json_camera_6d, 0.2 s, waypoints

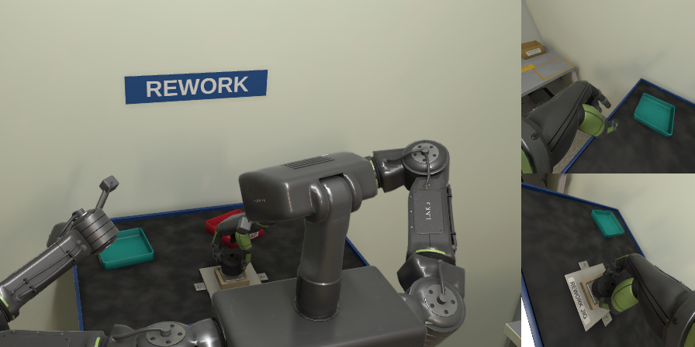R -63 196 1379, -5 89 45, -83 -29 48, 41, tips 15 19 124, 24 74 125, 7 75 125, -10 42 56, -22 42 51. L -362 155 1269, 12 44 89, 96 17 -21, 14, tips 15 -27 124, 15 -68 125, 6 -44 74, -10 -40 66, -21 -39 59. Base. Camera 867, 6 -89 -45
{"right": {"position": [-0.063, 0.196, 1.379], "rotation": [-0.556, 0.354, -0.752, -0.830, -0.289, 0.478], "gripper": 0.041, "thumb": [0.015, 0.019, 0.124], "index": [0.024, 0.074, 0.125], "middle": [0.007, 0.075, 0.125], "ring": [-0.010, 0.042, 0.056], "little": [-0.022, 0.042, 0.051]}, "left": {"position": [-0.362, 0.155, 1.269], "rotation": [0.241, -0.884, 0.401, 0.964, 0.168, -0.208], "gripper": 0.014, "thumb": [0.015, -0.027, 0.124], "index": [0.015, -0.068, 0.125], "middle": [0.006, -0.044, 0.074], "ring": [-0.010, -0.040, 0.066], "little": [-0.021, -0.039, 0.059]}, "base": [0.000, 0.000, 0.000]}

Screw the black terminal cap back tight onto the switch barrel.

{"right": {"position": [-0.062, 0.199, 1.382], "rotation": [-0.823, 0.225, -0.522, -0.566, -0.399, 0.721], "gripper": 0.026, "thumb": [0.018, 0.039, 0.120], "index": [0.023, 0.064, 0.123], "middle": [0.006, 0.064, 0.122], "ring": [-0.010, 0.043, 0.056], "little": [-0.021, 0.041, 0.051]}, "left": {"position": [-0.361, 0.155, 1.269], "rotation": [0.241, -0.883, 0.402, 0.963, 0.168, -0.208], "gripper": 0.014, "thumb": [0.015, -0.026, 0.124], "index": [0.016, -0.068, 0.125], "middle": [0.006, -0.044, 0.074], "ring": [-0.010, -0.040, 0.066], "little": [-0.021, -0.039, 0.059]}, "base": [0.000, 0.000, 0.000]}
